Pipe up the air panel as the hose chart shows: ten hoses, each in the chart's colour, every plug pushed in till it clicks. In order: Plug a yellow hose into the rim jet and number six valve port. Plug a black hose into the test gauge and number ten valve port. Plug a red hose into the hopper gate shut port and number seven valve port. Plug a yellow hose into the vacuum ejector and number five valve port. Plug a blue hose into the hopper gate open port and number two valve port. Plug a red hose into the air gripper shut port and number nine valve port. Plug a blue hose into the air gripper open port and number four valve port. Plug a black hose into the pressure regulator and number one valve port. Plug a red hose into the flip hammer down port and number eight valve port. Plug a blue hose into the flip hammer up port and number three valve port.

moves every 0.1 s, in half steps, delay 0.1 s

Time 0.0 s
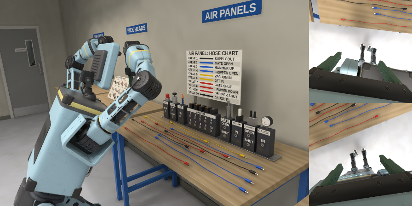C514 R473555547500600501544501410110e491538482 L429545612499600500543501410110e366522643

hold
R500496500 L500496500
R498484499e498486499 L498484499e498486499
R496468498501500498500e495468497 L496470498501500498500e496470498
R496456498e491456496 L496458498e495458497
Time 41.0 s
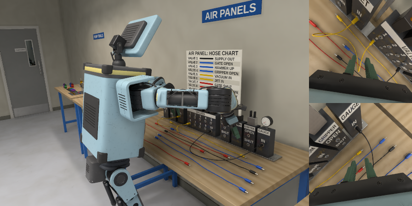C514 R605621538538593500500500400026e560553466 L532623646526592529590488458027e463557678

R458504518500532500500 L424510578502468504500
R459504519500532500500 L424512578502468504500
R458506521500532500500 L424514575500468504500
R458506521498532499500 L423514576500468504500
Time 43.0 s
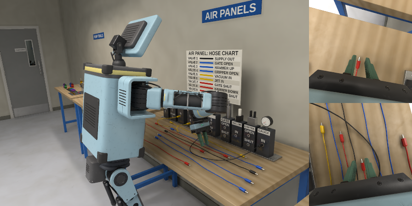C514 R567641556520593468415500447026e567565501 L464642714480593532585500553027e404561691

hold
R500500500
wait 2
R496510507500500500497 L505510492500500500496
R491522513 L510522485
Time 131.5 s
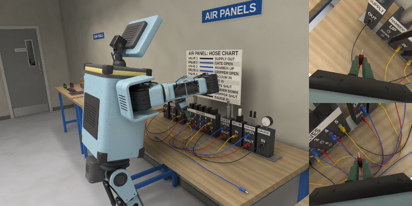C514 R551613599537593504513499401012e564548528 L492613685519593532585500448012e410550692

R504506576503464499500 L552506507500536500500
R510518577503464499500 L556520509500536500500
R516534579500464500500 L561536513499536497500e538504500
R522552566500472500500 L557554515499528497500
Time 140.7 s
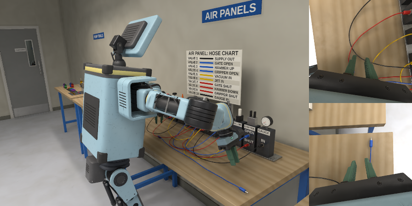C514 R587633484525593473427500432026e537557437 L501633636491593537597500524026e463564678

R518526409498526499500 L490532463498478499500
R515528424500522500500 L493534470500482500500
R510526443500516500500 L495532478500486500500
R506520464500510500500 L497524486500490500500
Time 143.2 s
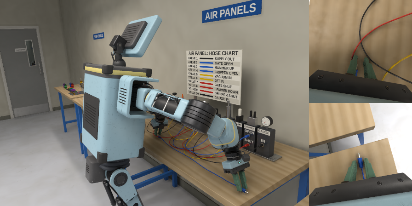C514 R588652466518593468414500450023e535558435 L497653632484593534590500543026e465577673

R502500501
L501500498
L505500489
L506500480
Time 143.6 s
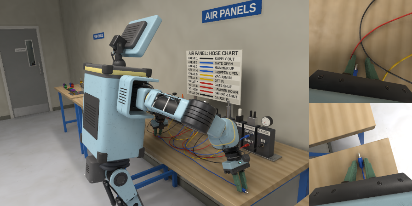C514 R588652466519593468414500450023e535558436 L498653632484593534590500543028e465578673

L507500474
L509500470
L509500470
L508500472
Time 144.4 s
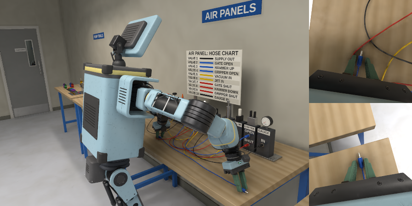C514 R588652466519593468414500450023e535558436 L501654622484592535590500543028e472580666

hold
R499506502500500500477 L502506494498500499473
hold
hold
hold
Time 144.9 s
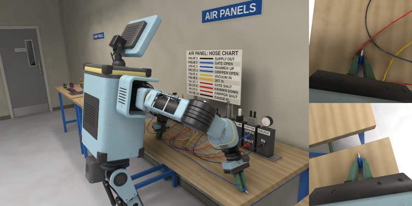C514 R588652467520593468414501450012e535559436 L500654621483592534590501543012e472581665

hold
hold
R498488503 L505486503
R496464510499498502500 L507462507499502497500
R499432521500494500500 L505430510498506499500e503442518
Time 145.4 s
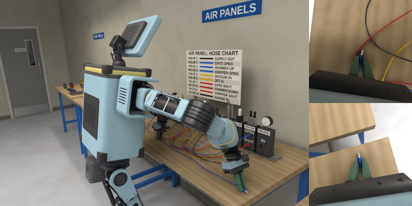C514 R588652467519593468414500450012e535558435 L501653621483593534590500543012e472580666

R495414530499490502500 L501410513500508500500e506420520
R494408543499488502500 L502402520500510500500e503406518
R492412554500486500500 L506406525501514503500e495406518
R490422572500480500500 L510416533501518503500e484422521
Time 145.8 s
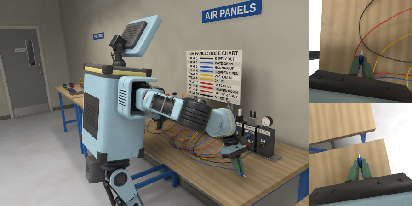C514 R587634473521593469417500444012e531556433 L502635624487593534593499538012e472565670

R488436585499476502500 L509432539499520502500
R486454596499474502500 L510452544500524500500
R486468605500472500500 L513466546502526501500
R483482608500470500500 L515478547502528501500
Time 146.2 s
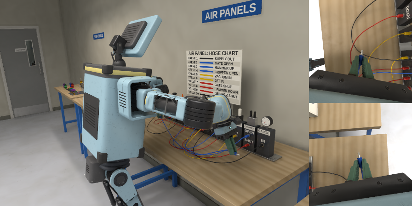C514 R584620491526593473428500430012e537556437 L504620632492593536597500523012e467551675

R485488609502468501500 L514486549500528500500
R484492611502468501500e560496569 L511492550500528500500
R482492610500470500500 L512492548500526500500
R480492610500468500500 L512492548501528498500
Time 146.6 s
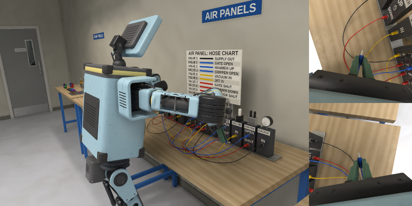C514 R581616515532593480446500416012e550556451 L507616643499593537600500502012e459548680

R480494610502468501500 L510492547500528500500
R478494609502468501500 L509494546500528500500
R478496609500468500500e537494590 L508494548500528500500
R475496610500468500500 L506496546500528500500
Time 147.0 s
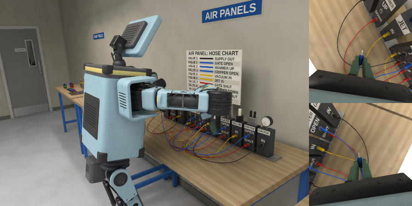C514 R576614539535593488468500405012e562556469 L509615653507593537598500481012e451547685

R473496609502468501500 L504496545500528500500e456506517
R472498608502468501500 L503498544500530500500
R473498609500468500500 L504498543500530500500
R471496609501466498500 L504494543501528498500
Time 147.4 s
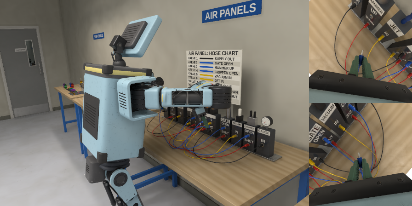C514 R570614563537593497492500400012e567555490 L510614663515593534591500459012e441547688

R469500608503466499500e500496590 L501500543500528500500
R467500607502466501500 L499500542502530501500
R467498607500468500500 L499500542502530501500
R467500607500468500500 L498502544500530500500
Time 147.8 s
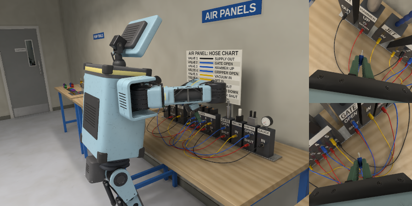C514 R564613587537593506517500402012e568555511 L511613673522593530580500440012e431547690

R471502609502466501500 L500504545500530500500
R476510608502468501500 L504510545500528500500
R483520605503470499500 L511522545500526500500
R497532593503474499500 L523536543500522500500
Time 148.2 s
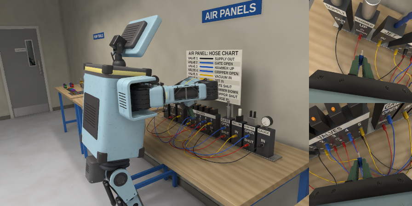C514 R557614611534593515541500409012e563556530 L511614682529593524565500424012e424549692

R512542579500480500500 L530548543500516500500
R523548557500488500500 L535556534500510500500
R529548537 L535554527501506498500
R528538520 L527542517
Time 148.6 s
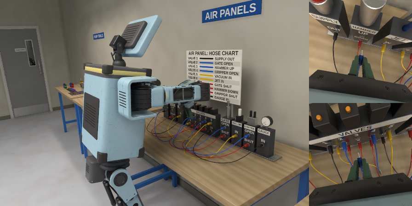C514 R558622628531593519554499416012e557561543 L517624691531593520555500416012e427553691

R518526509 L515526510
R510512504 L507512504
L502504501
R501500498
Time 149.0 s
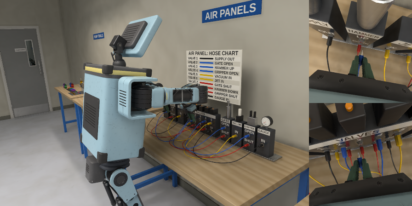C514 R562628632531593520554500416012e555564545 L521631694532593520554500416012e431556691

hold
hold
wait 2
R510500499 L504498509
R520500498 L508498517e510492499
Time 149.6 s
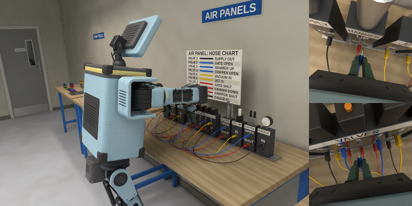C514 R563628631531593520554500416012e556564545 L521631694532593520554500416012e431556691

R523500501 L511498519
R521500501 L512498515
R516498505 L510498511
R510500506 L509500508
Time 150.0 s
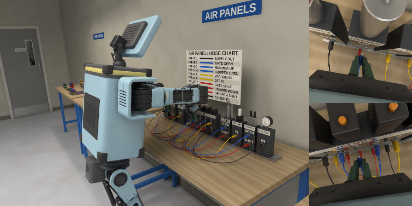C514 R567628631531593520554500416012e556564545 L523631698532593520554500416012e433555691

R508500505 L510502506
R508500505 L510500506
R508500505 L508500505
R508500505 L508500503
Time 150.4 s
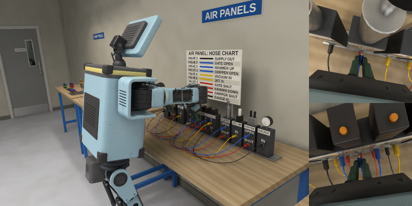C514 R569628633531593520554500416012e555564546 L525631699532593520554500416012e435555690

L505500503500500500500
R503500502501500498500
hold
R504500500
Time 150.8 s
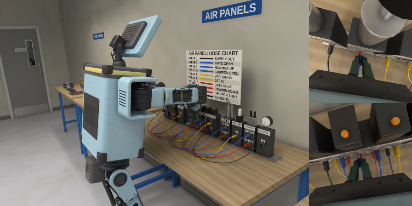C514 R570628633531593520554500416012e555565546 L525631700531593520554500416012e436555690

hold
R506500502 L506500502
R510500506 L510500506
R517500511 L515500510
R519500512 L517500511
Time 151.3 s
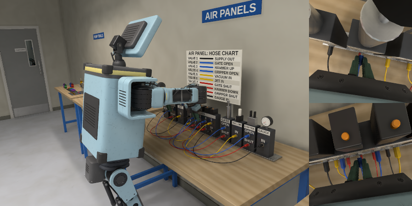C514 R570628634531593520554500416012e555565547 L526631700531593520554500416012e436556690

R520500513 L520500513
R522500514 L522500514
R520500513 L520500513
L517500511
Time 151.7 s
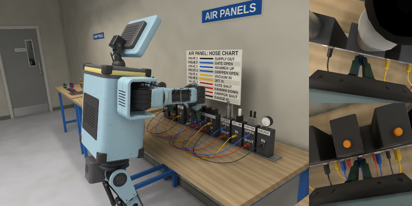C514 R572628634531593519554500416012e553565548 L528631701530593520554500416012e438556689

hold
hold
R508500505 L510500506
R503500502 L503500502
R500500500 L500500500
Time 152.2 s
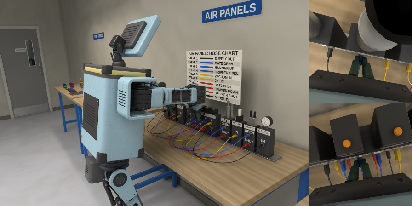C514 R572628634531593520554500416012e554565548 L528631701531593520554500416012e438556689

R498500499 L498500499
R498500499
hold
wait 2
L497498498
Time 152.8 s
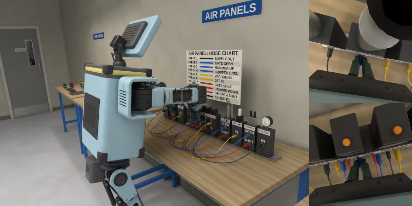C514 R572628634532593520554500416012e554565547 L528631701532593520554500416012e437556690

L495498497
hold
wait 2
R497500498499500502514 L495498497499500502514
hold
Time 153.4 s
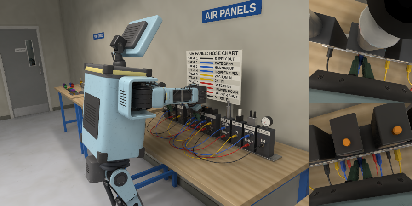C514 R572628634532593520554500416012e554565547 L528631701532592520554500416012e437556690

L497498498
hold
R498492496 L495494497
R488480490 L485480490
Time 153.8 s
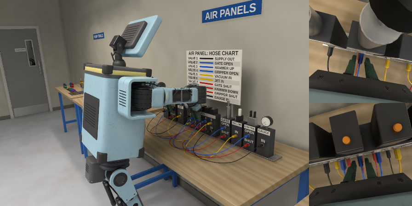C514 R571628634531593520554500416026e554565547 L527631700531593520554500416026e436556690

R477462473 L470464483
R468450453 L454452475500498500500
R475452432500504500500 L448452474500496500500
R487464413500506500500 L448462477500494500500
